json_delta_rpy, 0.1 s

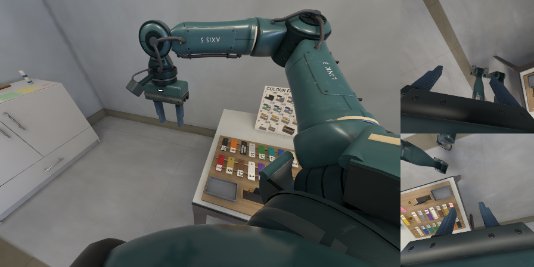R 431 -167 368, 0 0 -100, 81 59 0, 53. L 405 340 400, 0 0 -100, 0 -100 0, 110. Base. Head -35 41. Camera 98 -48 613, 62 -43 -66, -57 -82 0

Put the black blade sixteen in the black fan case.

{"right": {"position": {"x": 3.6, "y": -23.0, "z": -14.3}, "rotation": {"roll": 0.1, "pitch": -0.1, "yaw": -9.3}, "grip": 0.37}}
